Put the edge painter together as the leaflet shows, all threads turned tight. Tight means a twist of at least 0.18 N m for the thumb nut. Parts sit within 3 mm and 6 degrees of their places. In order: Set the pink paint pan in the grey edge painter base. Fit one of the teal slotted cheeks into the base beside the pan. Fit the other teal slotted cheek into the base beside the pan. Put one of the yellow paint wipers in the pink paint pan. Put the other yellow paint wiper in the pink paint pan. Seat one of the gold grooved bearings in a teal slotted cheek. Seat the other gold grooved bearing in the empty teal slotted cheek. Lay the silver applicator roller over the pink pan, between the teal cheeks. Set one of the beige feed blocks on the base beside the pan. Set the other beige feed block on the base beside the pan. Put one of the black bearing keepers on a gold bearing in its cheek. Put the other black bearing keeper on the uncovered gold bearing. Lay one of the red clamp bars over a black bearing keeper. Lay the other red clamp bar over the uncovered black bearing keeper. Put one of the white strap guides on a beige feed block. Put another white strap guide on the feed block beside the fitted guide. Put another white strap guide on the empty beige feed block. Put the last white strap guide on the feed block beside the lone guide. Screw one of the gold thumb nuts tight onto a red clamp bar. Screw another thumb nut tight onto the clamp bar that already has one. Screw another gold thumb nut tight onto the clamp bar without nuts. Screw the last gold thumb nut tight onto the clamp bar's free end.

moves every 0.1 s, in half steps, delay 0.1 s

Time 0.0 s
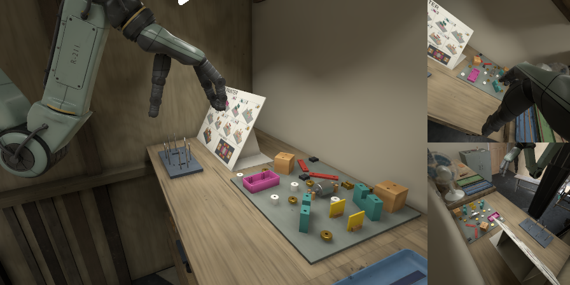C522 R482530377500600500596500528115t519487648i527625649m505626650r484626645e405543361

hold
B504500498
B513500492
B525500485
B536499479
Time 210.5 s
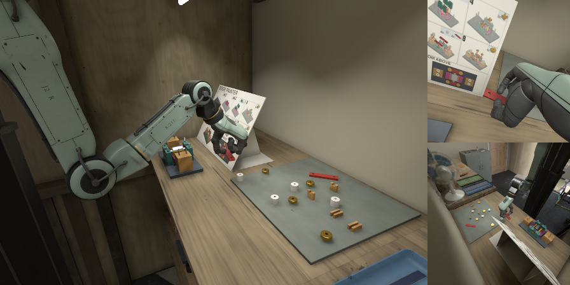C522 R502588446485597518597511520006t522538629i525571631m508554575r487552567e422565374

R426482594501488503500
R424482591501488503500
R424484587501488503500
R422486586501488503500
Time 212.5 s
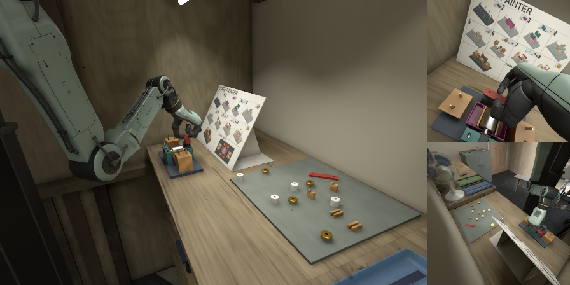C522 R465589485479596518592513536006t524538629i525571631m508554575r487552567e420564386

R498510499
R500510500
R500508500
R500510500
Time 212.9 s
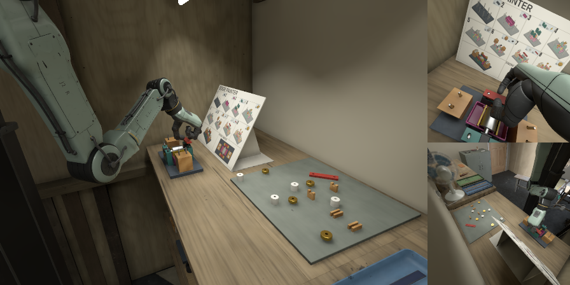C522 R465591485479596518592513536006t524538629i525571631m508554575r487552567e420564385

R500510500
R500508500
R500508500
R499510502
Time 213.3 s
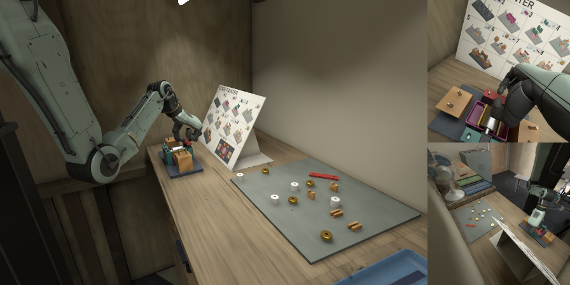C522 R465593485479596518592513536006t524538629i525571631m508554575r487552567e420564384

R499506502
R500502500
hold
hold
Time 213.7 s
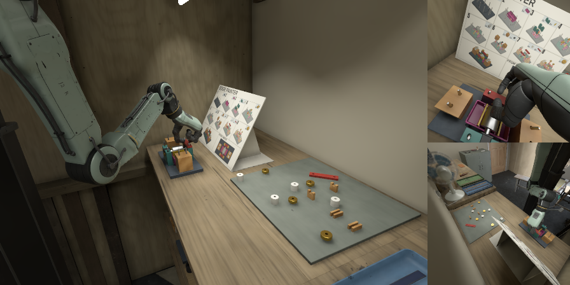C522 R465594485479596518592513536006t524538629i525571631m508554575r487552567e420564384

Rt501506497i501494497
R500502500t500499500i500499500
Ri500501500
Rt500499500
Rt500499500i500502500
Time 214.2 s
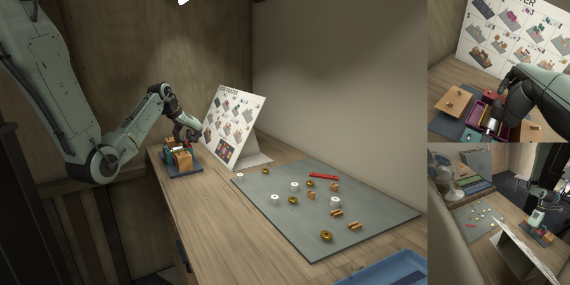C522 R465594485479596518592513536007t524537629i525571631m508554575r487552567e420564384

Rt500498500i500503500m500500501r500499501
Rt500495500i499507500m500499506r500498506
Rt499493500i498509500m500499507r500499507
R500498500t499492499i498510499m500500507r500500508
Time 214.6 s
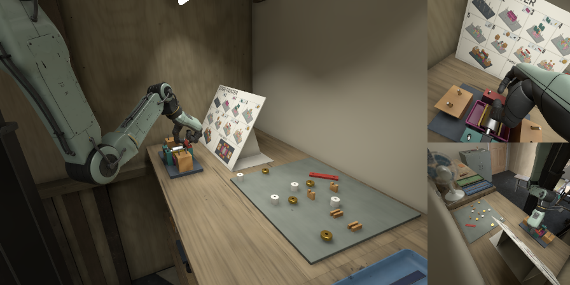C522 R465595485479596518592513536013t524533629i524576631m508554579r487550571e420564384

R500496500t499496499m500500507r500499506
R501484498m500499506r500498505
R505474491500498500500m500499505
R517468466499494497500
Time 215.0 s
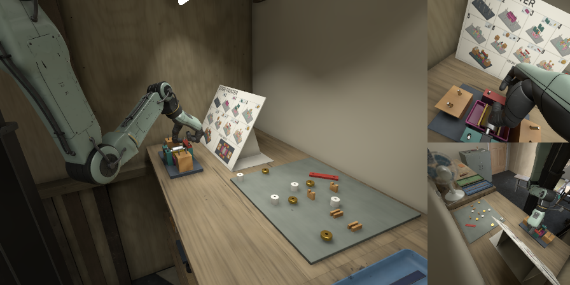C522 R465592485479596518592513536022t522528628i523584630m508553588r487548579e420564384

R532472439497490497500r500500501
R546480416495488496500
R555490402493484496500
R560498400493484496500
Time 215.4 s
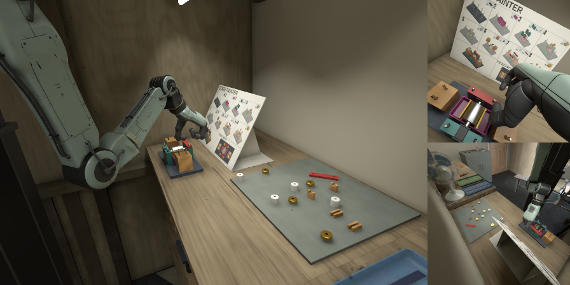C522 R473587470480597514589512543021t522528628i523584630m508553589r487548580e419565376

R562502400493484496500
R567506404494482494500
R572508408494482492500
R581510413492482491500
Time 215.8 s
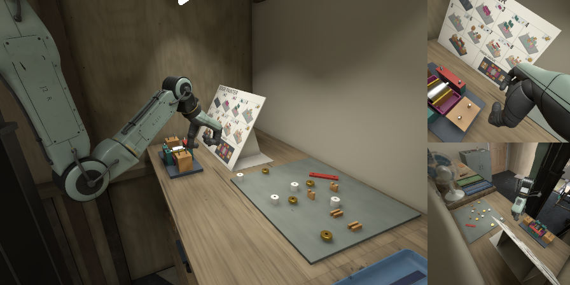C522 R487588447483598508583510555021t522528628i523584630m508553589r487548580e418566370

R587510421492482491500
R594510431492480491500
R601510440492480491500
R607508455492480491500
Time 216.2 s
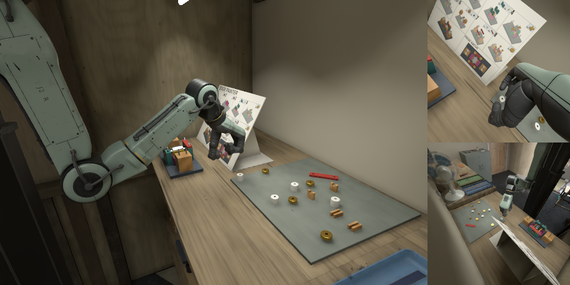C522 R507590430488599501574508566021t522528628i523584630m508553589r487548580e427565372

R612508467495480490500
R614510480495482490500
R616508491495482490500
R617508502497482491500
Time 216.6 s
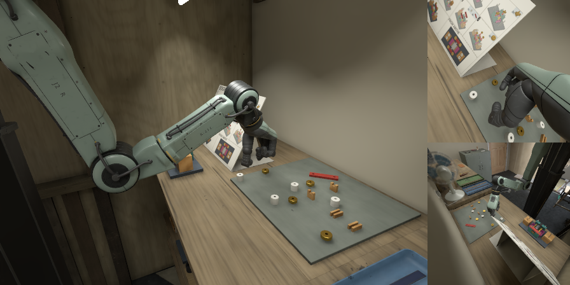C522 R533592423494600496564507577021t522528628i523584630m508553589r487548580e446560375

R616508510497482491500
R609510514497484491500
R599510519499486489500
R586512519499488491500
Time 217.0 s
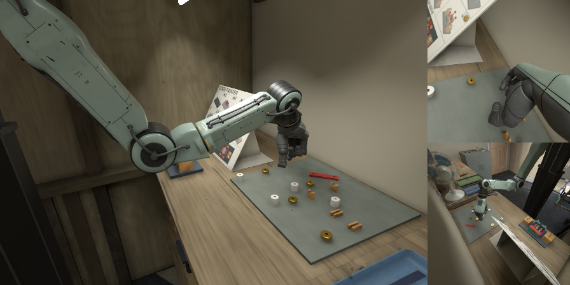C522 R555594425499600493554506584021t522528628i523584630m508553589r487548580e462552379

R576512518499490491500
R570514518501492492500
R560518517500492494500
R549524516500494494500
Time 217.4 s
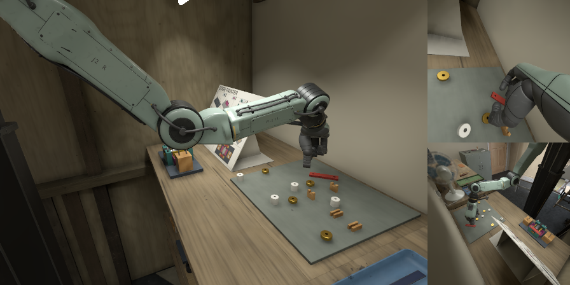C522 R575597428505600492546505588021t522528628i523584630m508553589r487548580e481537383

R540528513500494494500
R524526510
R508522507
R499516504
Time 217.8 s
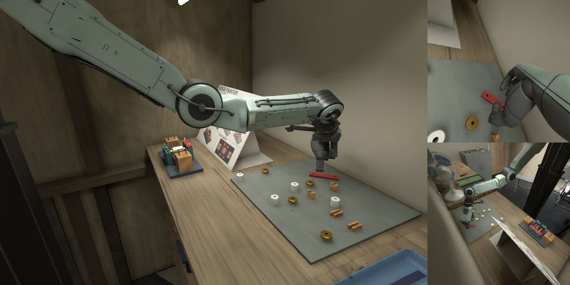C522 R583603430507599492543504590021t522528628i523584630m508553589r487548580e488529384

hold
hold
hold
hold
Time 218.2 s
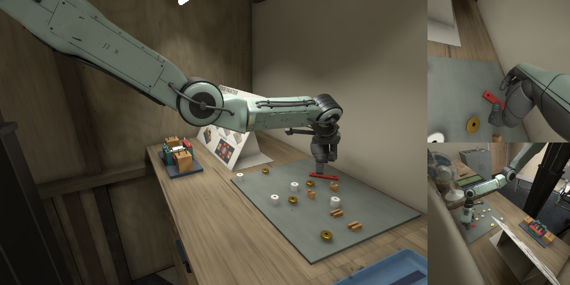C522 R583604431508599492543503590021t522528628i523584630m508553589r487548580e488530384

R499506502t500503500i500497500
R497514501t500504500i500495500
R499522502t500504500
R500526500t500503500i501495500
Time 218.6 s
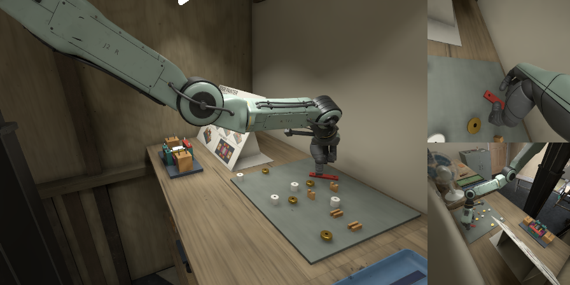C522 R583607431508599492543503590017t522531628i523581630m508553589r487548580e489529385

R500520500i501495500
R500512500t500502500
Rt499503500i500495500
Rt500503500i500496500
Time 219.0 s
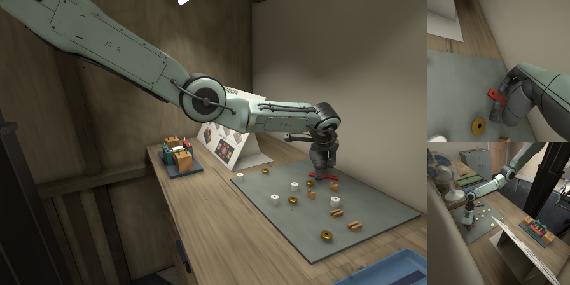C522 R583610431508599492543503590012t523534628i524576630m508553589r487548580e490527385

Rt500503500i500495500
Rt500503500i500495500
Rt500503500i501495500
Rt500501499i500499499
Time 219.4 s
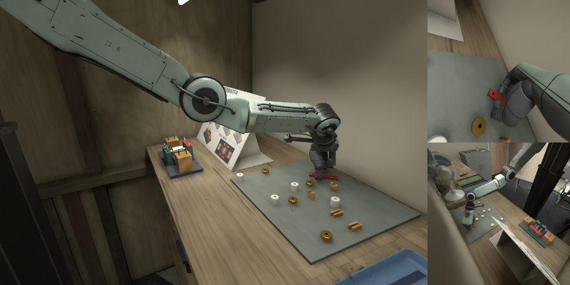C522 R583610431508599492543503590006t522537629i524571631m508553589r487548580e490527385

Rt501505497i501495497m500500497r500501497
R500502500t501509496i502492495m500500496r500500496
Rt501510496i502490495
Rt501512495i502489494m500500496r500500497
